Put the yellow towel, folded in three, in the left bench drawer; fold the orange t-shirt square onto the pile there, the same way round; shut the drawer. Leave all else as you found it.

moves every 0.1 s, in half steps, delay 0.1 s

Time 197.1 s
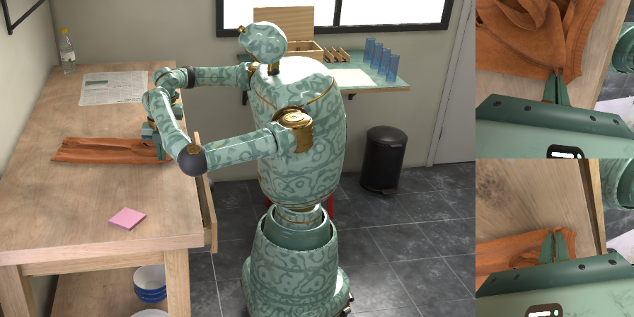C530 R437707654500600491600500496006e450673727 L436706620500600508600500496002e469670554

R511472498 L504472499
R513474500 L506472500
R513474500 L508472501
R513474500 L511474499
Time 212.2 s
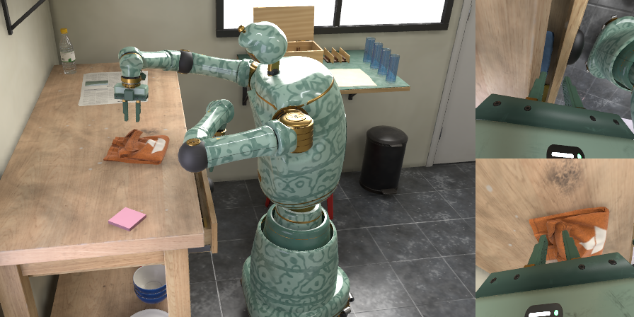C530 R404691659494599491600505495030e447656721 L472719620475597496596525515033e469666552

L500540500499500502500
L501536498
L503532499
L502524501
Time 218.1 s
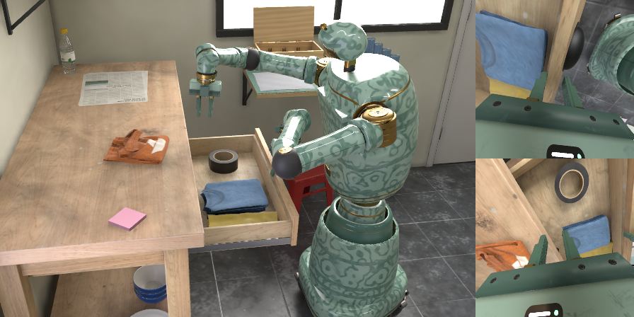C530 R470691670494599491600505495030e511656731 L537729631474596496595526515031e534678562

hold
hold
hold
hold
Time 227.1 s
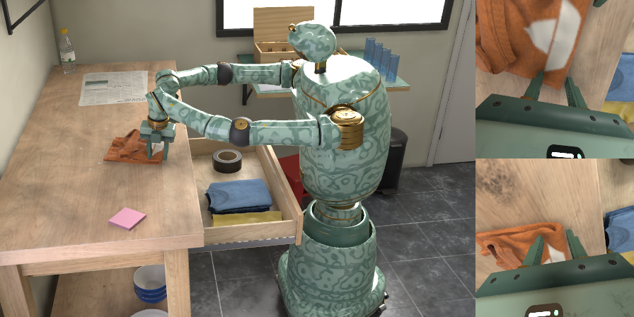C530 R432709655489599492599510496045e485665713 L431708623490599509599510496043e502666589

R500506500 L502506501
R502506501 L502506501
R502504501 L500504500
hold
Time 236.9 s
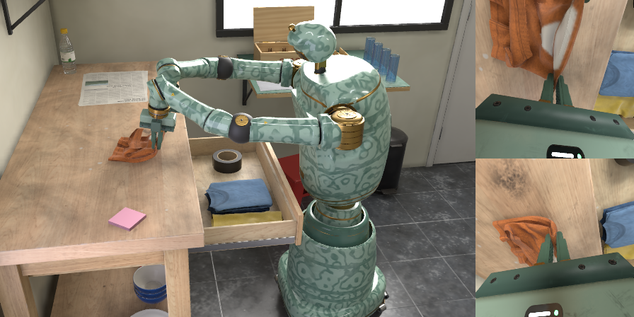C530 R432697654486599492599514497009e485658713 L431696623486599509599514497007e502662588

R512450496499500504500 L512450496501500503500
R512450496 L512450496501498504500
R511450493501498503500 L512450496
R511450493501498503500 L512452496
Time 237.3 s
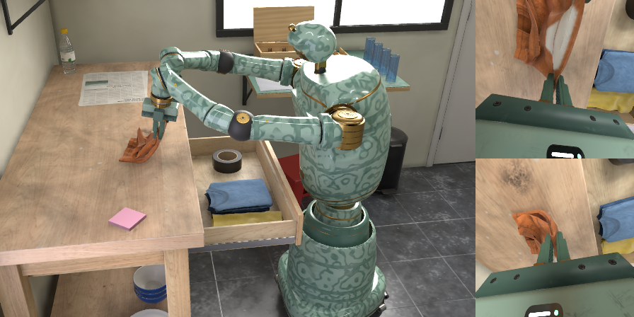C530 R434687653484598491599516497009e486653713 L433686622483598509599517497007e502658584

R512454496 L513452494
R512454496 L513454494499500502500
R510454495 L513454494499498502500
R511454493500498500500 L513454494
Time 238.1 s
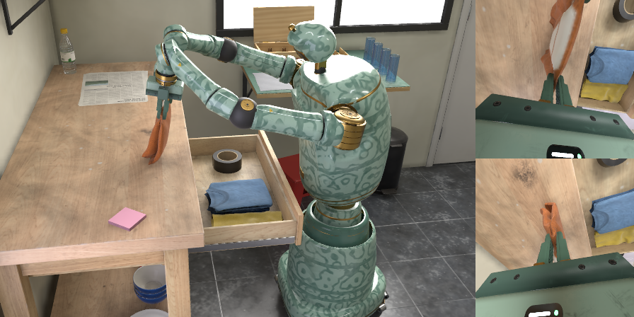C530 R438667650483598491599517499009e488640709 L438667619482598509598518499007e503647582

R511458493 L513458494
R511462491500496500500 L515460493500496500500
R513466492 L515466493
R513472492502498501500 L516472491500498500500
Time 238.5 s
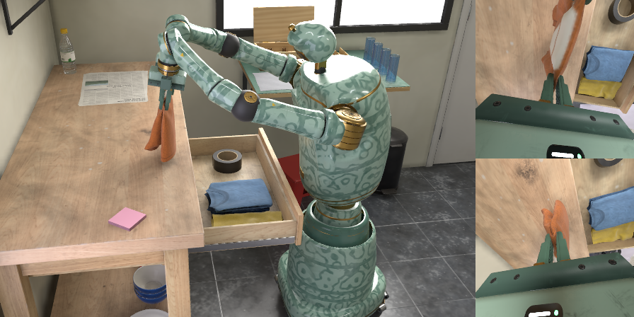C530 R440659649483598491598517501009e490634707 L441659618482598508598518501007e505642582

R513478492502496501500 L518478491500498500500
R516484491500496500500 L518484489500496500500
R518486489 L521488488501496498500
R519490488501496498500 L524488487501496498500
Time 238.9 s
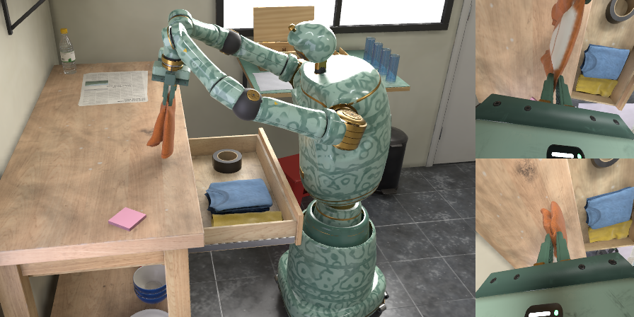C530 R443655647483598491598517503009e491631705 L444655616482598508598518503007e506639579

R522490484 L526488486501496498500e509484467
R525490483499496497500 L527490484501496498500e512478464
R527490484499496497500 L529492483501496496500
R525494483501494496500 L531492483501496496500
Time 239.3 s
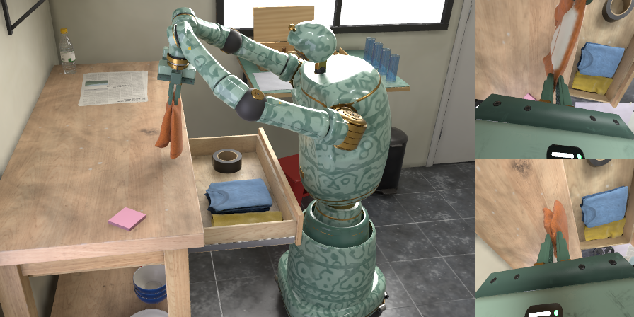C530 R447653644485598490599516505009e492630704 L449653613483598508598516506007e508636572

R525494483 L529494483501496496500
R527496484501496498500 L529494484501496498500
R528496486499496497500 L530496487499496497500
R528498486498494499500 L532498488499494497500
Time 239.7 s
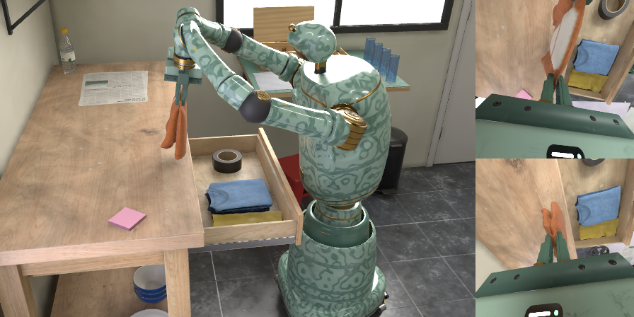C530 R453653640487599490599514509009e493628702 L455652609485599508599515509007e511634565

R528500486500494500500 L534498486
R530502487 L536500487500496500500e524484462
R532500486500496500500 L538500488500494500500
R534500486500494500500 L539502486500494500500
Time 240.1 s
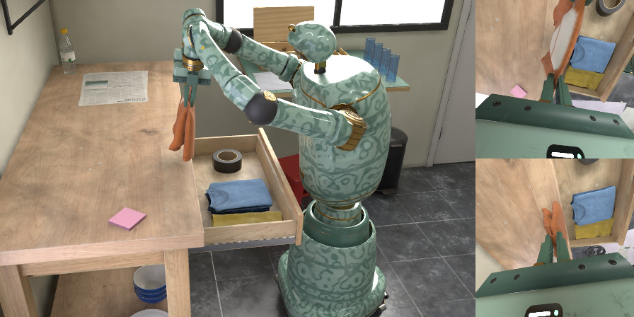C530 R458653637487599490598514512009e492629703 L462653606485599507598514512007e514632558

R534502488500494500500 L539500486501494498500
R532504488500494500500 L538502488
R529502489500494500500 L536502489500496500500
R527502490 L532502492500496500500
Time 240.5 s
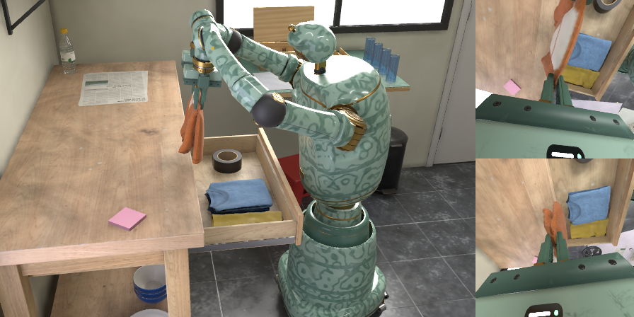C530 R465654635487599489598514516009e492629703 L470653604485599506598514515007e519631551

R524502491501496498500 L528500493
R518500496 L518500496501496498500
R511500498 L511500498
R507500498
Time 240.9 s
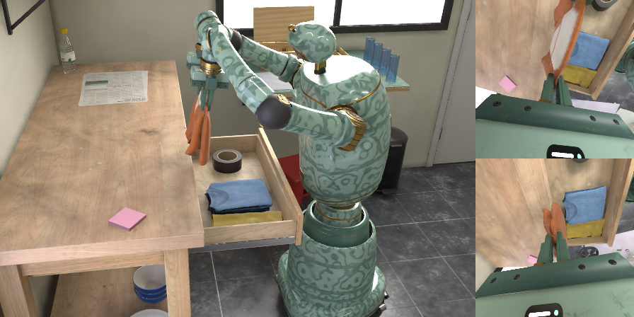C530 R469654633488599489597514518009e492630702 L475654602485599506597514518007e522630546

L504498499
R502498501
hold
hold
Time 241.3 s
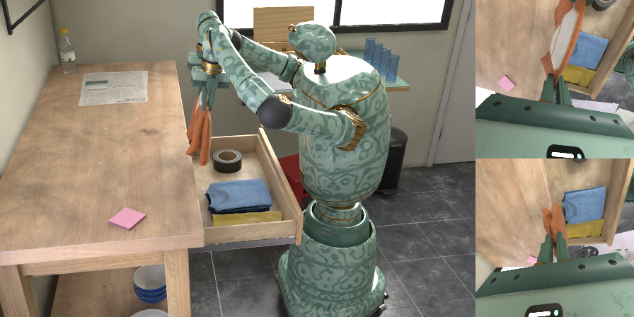C530 R469654633488599489597514518009e492630702 L475654602485599506597514518007e522630546

hold
hold
hold
hold
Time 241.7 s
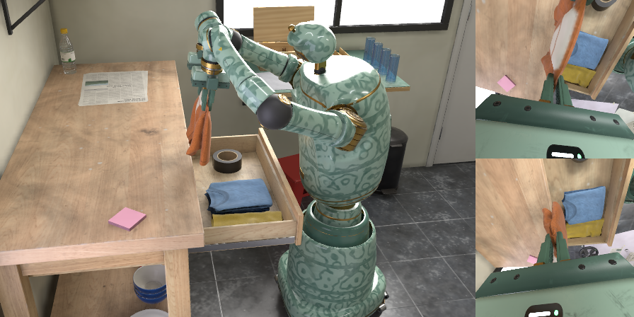C530 R469654633488599489597513518009e492630702 L475654602485599506597514518007e522630546

hold
hold
hold
hold
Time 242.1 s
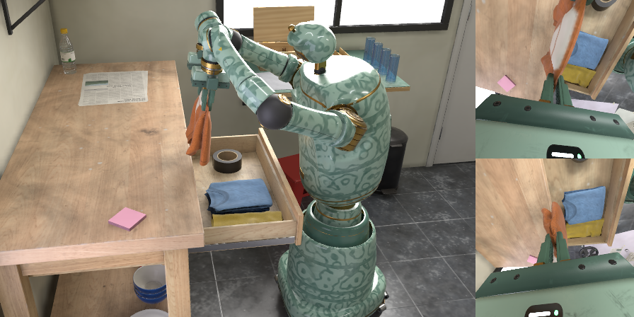C530 R469654633488599489597513518009e492630702 L475654602485599506597514518007e522630546

hold
B499500500
B492502500
B480505500
B474507500
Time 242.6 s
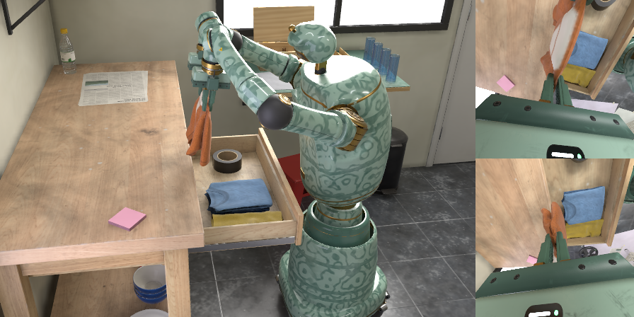C530 R471655633489599489598513518009e493630702 L476654602486599506597513518007e523630546

B479506500
hold
L489506501500500500500
hold
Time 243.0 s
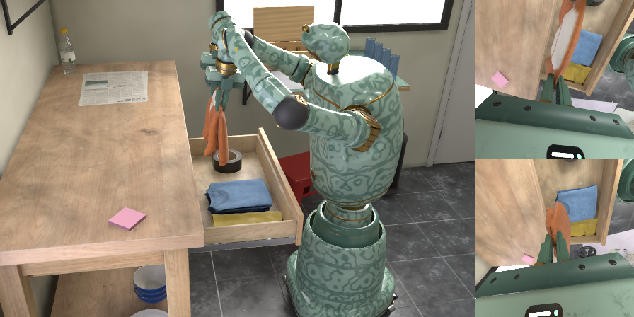C530 R479654632488599489597514518009e501630701 L485653601485599506597514518007e531630545

hold
hold
hold
hold
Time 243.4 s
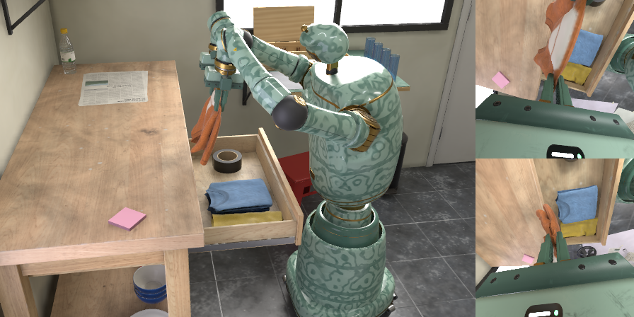C530 R479654632488599489597514518009e501630701 L485653601484599506597514518007e531630545

hold
hold
hold
hold
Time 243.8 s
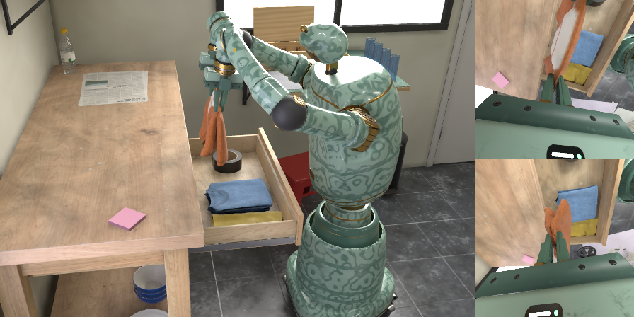C530 R479654632488599489597514518009e501630701 L484654601485599506597514518007e531630545

hold
hold
hold
hold
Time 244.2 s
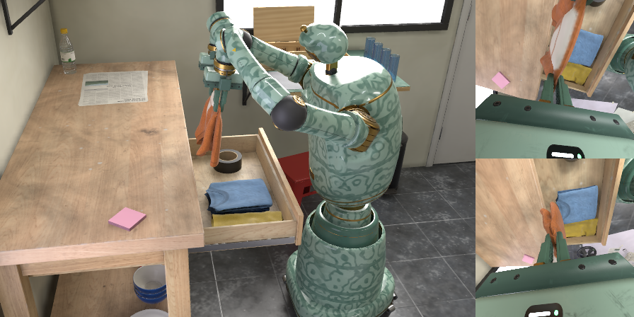C530 R479654632488599489597513518009e501630701 L484654601485599506597514518007e531630545

hold
hold
hold
hold
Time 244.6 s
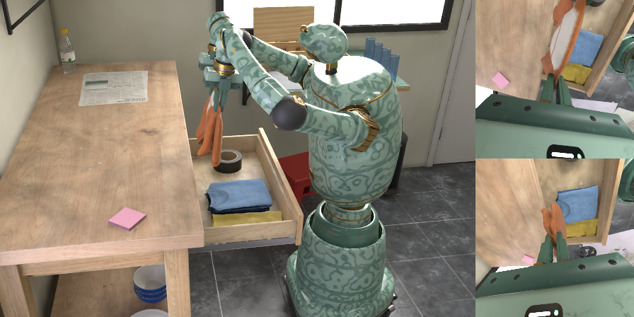C530 R478654632488599489597513518009e501630701 L484654601485599506597514518007e531630545

hold
hold
hold
hold
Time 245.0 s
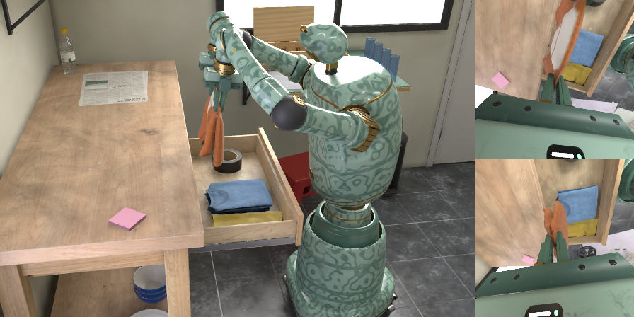C530 R478654632488599489597513518009e501630701 L484654601485599506597514518007e531630545

hold
hold
hold
hold
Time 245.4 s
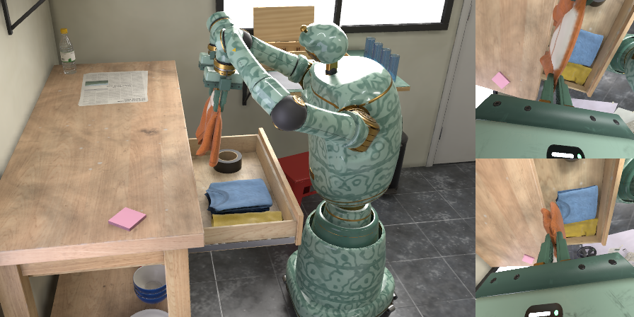C530 R478654632488599489597513518009e501630701 L484654601485599506597514518007e531630545

hold
hold
hold
hold
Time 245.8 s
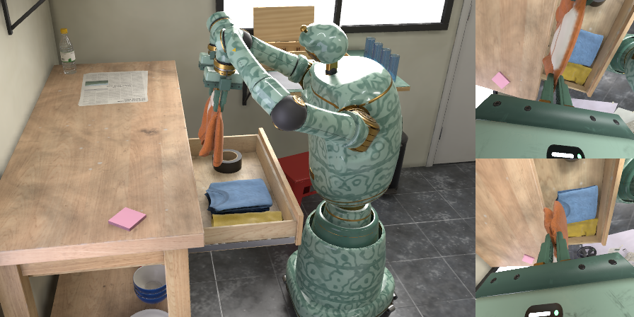C530 R478654632488599489597513518009e501630701 L484654601485599506597514518007e531630545

hold
hold
hold
hold
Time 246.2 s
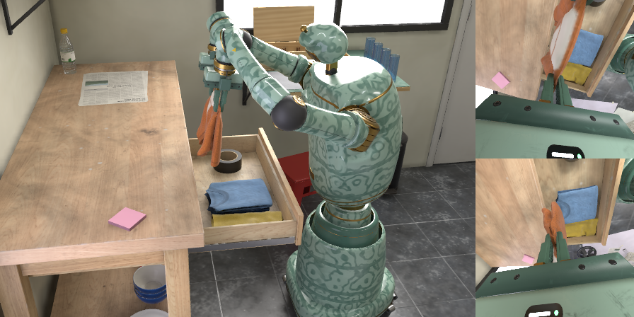C530 R478654632488599489597513518009e501630701 L484654601485599506597514518007e531630545

hold
hold
hold
hold
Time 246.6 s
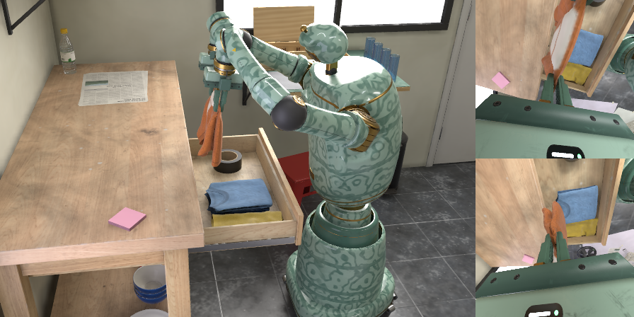C530 R478654632488599489597513518009e501630701 L484654601485599506597514518007e531630545

hold
hold
hold
hold
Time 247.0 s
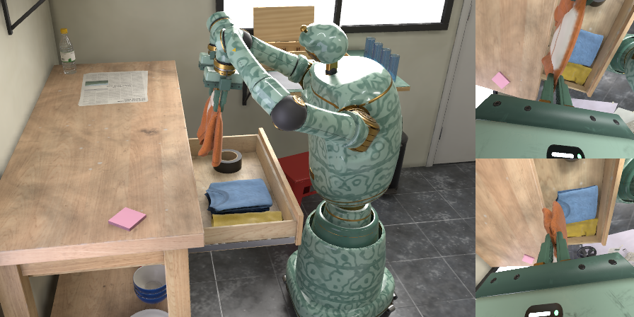C530 R478654632488599489597513518009e501630701 L484654601485599506597514518007e531630545

hold
R502504501 L502504501
R502510501 L502510501
R500518500 L500518500
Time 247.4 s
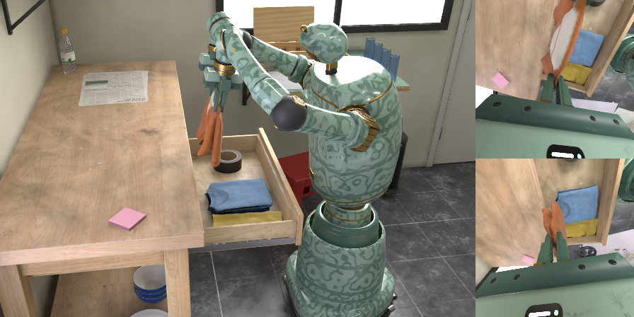C530 R479655632488599489597514518009e501630701 L484654601485599506597514518007e531630545

R498526499 L500526500
R500534500 L500536500
R499540502 L498542499
R499546502499500502500 L497546501
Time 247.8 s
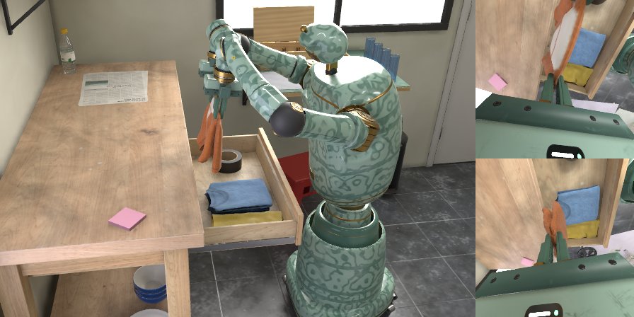C530 R478661632488599489597513518009e499634702 L484661601485599506597514518007e530634543

R498550499 L500550500499500502500
R498552499 L500552500
R500552500 L500552500
R500552500499498502500 L498550499
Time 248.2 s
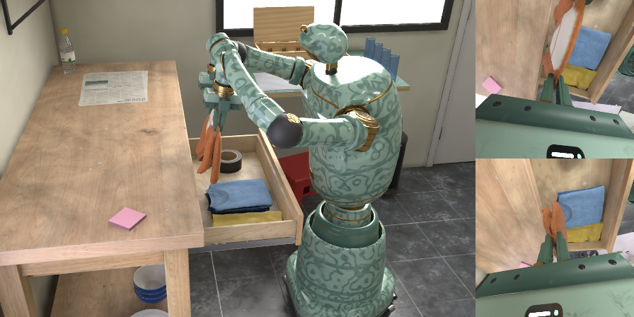C530 R478672632488599489597514518009e497641704 L483671601484598506597515518007e529641541

R500550500 L500550500
R500546500 L500546500e493540496
R499540502499500502500 L500542500499500502500
R499536502 L500538500
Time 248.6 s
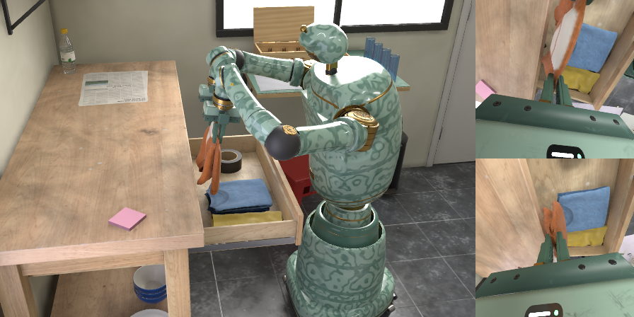C530 R477682632487598489597515518009e495649706 L483682601484598506597515518007e528649539

R502532501499500502500 L502532501499498502500
R504530499 L504530501
R504528501499500502500 L504530499499500502500
R504528501 L504528499
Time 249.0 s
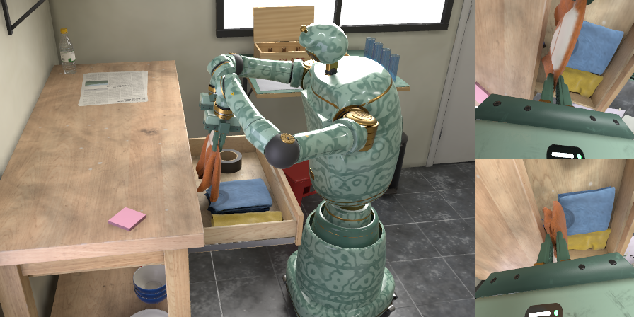C530 R477689632486598488597516518009e494654707 L483689601482598505597516518007e528654538

R506528500 L506526500499500502500
R510526501 L510524501
R516524503 L516524503
R520522505 L520524505
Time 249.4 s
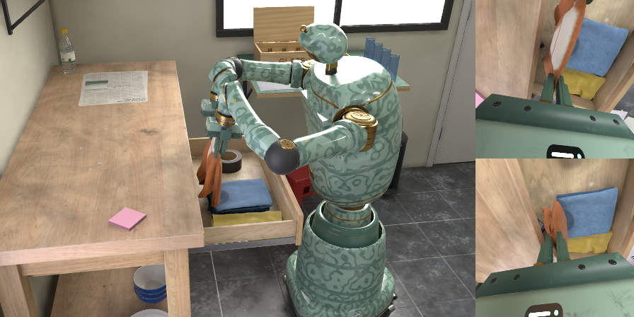C530 R479695632485598488597517518009e494658708 L484694601481598505597517518007e528658537

R523522506 L523524506
R526524505 L526524505
R528524505 L528522505
R528526505 L528524505
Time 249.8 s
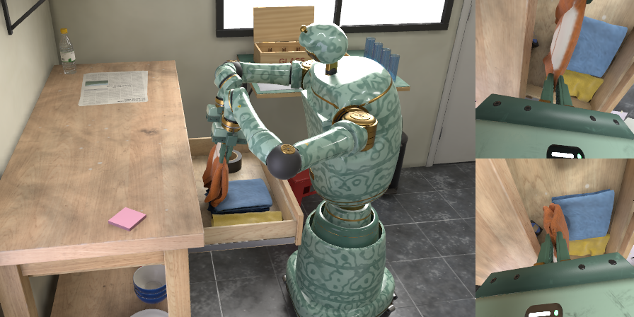C530 R484700633485598488597517518009e494662710 L489700602481598505597518518007e529661536

R528526505 L530528506
R530528506 L530530506
R532530507 L532532507501500498500
R532532507 L532530507
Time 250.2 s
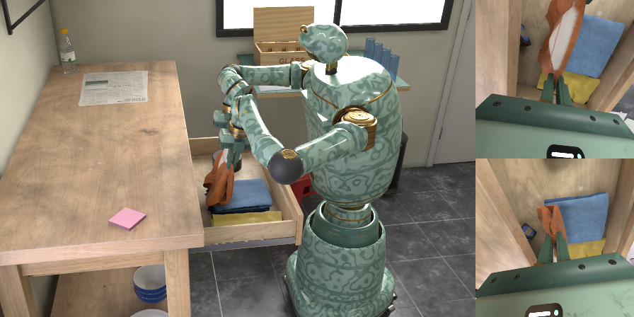C530 R489706634485598488597517518009e494666711 L495706603481598505597517518007e530664534

R530532506503500499500 L530530506501500498500
R528526505 L528528505e505524498
R524522504501500498500 L524524504
R518516504 L518516502
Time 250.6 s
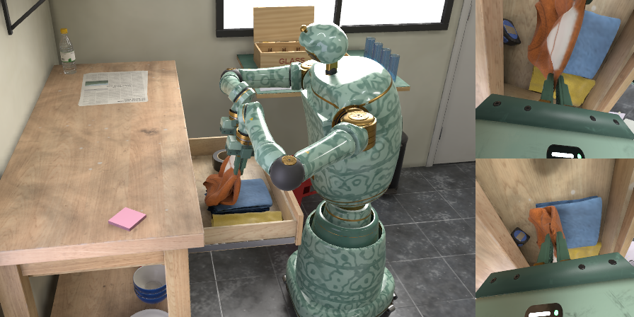C530 R495712635486598489597516518009e494670712 L501712605482598506597516518007e532668533

R511512504 L512510502
R506506502
hold
R502498501 L502500501
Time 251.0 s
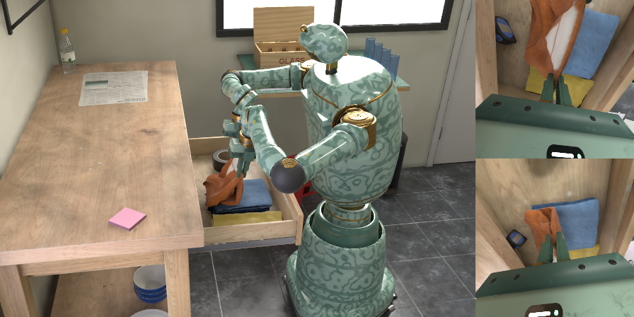C530 R497715636486598489597516518009e495672712 L503714605483598506597516518007e532670533

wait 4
R504502499 L504502501
R508508501 L508508501501500498500
R516516503 L516514503
R520520505501500498500 L522520503
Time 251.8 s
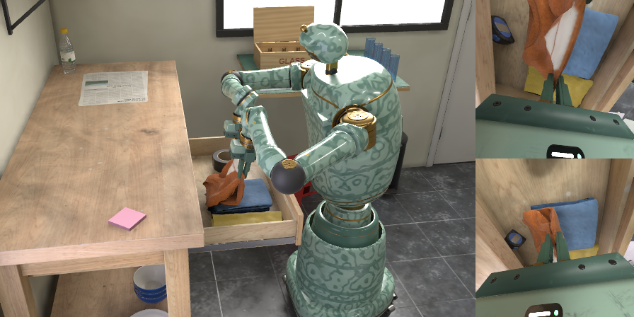C530 R498716636486598489597516518009e495673712 L504715605483598506597515518007e532671533

R526526505 L526526505499498497500
R528530505501498498500 L528530505
R530532506501498498500 L530532506501500498500
R530532506501498496500 L532534507501500498500
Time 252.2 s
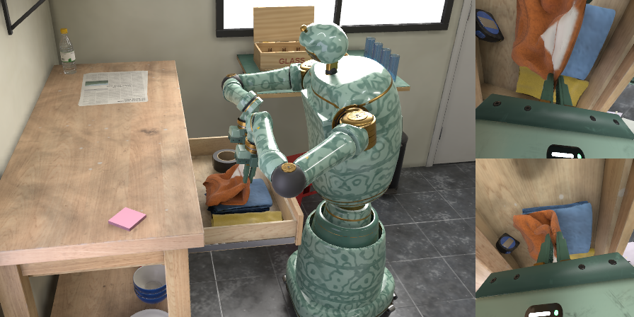C530 R503722637488599489597514518009e495677713 L509721606485599506597514518007e533674533

R528530505 L530530506501500498500
R525528507499500497500 L526528505
R525526507499500497500 L524526504501498496500
R523524506501500496500 L523524506
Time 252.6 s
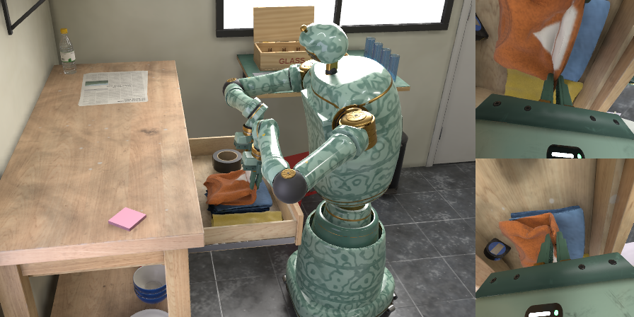C530 R509728638490599489597512519009e496682713 L515728607486599506597513518007e534678533

R522522503 L523522506
R521522505501500498500 L522522503501500498500
R521520505501498498500 L522520503
R520518505501498498500 L520520505499500496500
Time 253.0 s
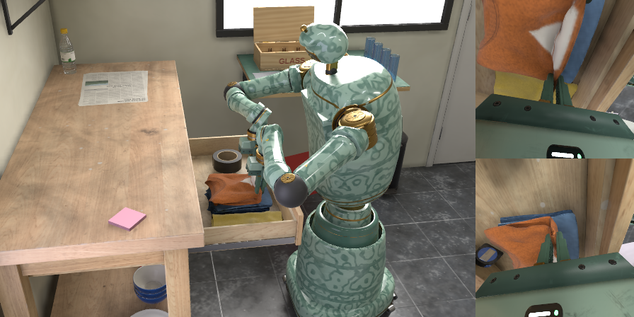C530 R513733639491599490598511519009e498686713 L519732608488599507598511519007e535682533

R518516504501500496500 L518518504
R516516503 L516514503
R514512503 L516512503501500498500
R514510503499498497500 L514512503
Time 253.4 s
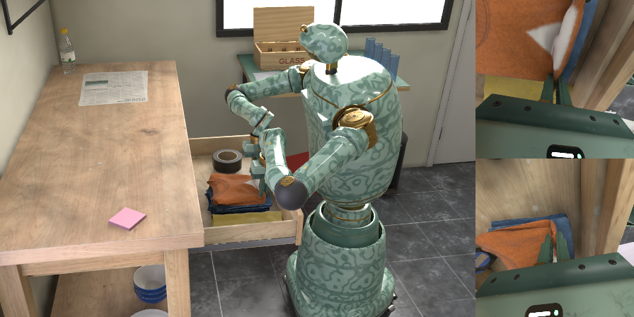C530 R517737640493599490598509519009e499688713 L523736609490599507598509519007e535684533

R511510504 L512510502501498498500
R509508503501500498500 L511508504501498498500
R508506503501500498500 L509506503
R508506503 L506506502501500498500
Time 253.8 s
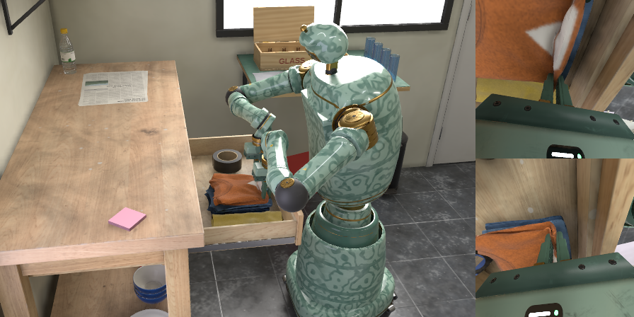C530 R519738640494599490598508519009e499690714 L525738610491599507598508520007e536686534

R506504502 L504504501
Le502510501
hold
hold
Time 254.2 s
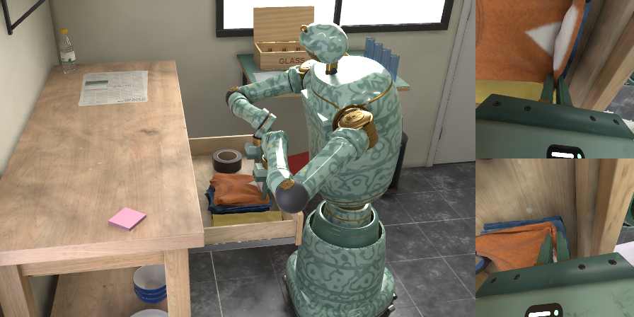C530 R519739640494599489598508519009e499691714 L525738610491599507598507520007e536687534

R502502501501500498505 L502500501500500500506
hold
R502502501500500500497
hold
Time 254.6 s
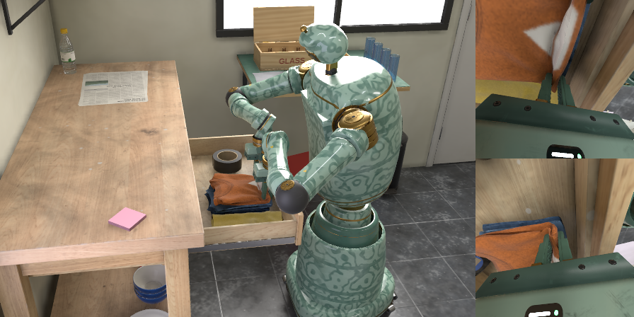C530 R519739640495599490598507519014e499691714 L526739610491599507598507520013e536688534

L500500500
hold
R500500500501500498506 L500500500500500500505
R502500501 L502500501
R502500501500500500504 L502500501501500498509
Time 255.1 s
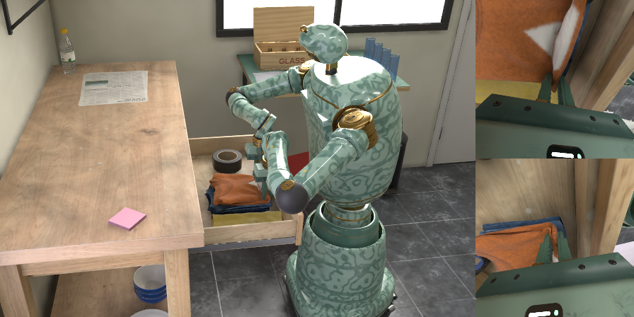C530 R519739640495599490598507519018e499691714 L525739610491599507598507520013e536688534

R504500501500500500500 L504500501
R504498501501500498505 L504498499501500498505
R504498499 L504498499
R503496499501500498500 L504496501
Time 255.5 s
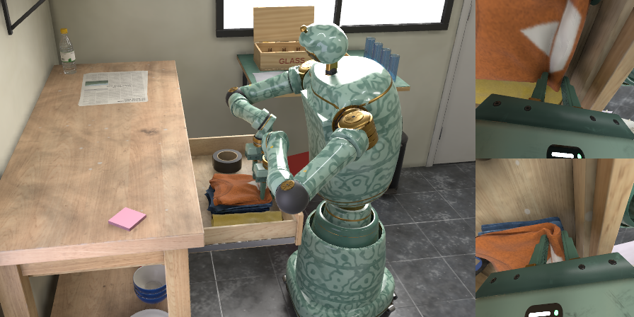C530 R520739641496599490598506520027e499691714 L526739610492599508598506520027e536688534

R502492501 L502492501
R502486501 L502486501
R500476500499500502500 L500476500
R500468500499500502503 L498470499499500502503
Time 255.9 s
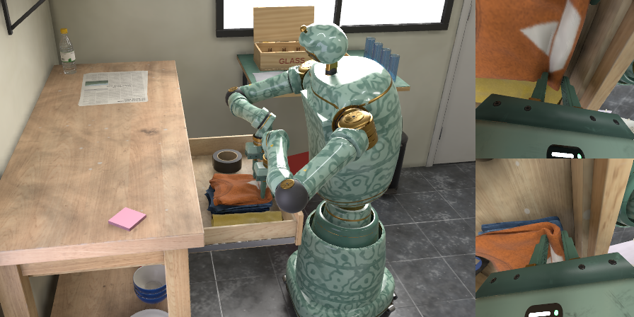C530 R520738641497599490598505519027e499691714 L526737610493599508598506520027e536686534

R498466499499500502500 L497466501
R498466499 L497464501
R496464501499500502500 L496464501499500502500
R496464501501500504500 L494462500
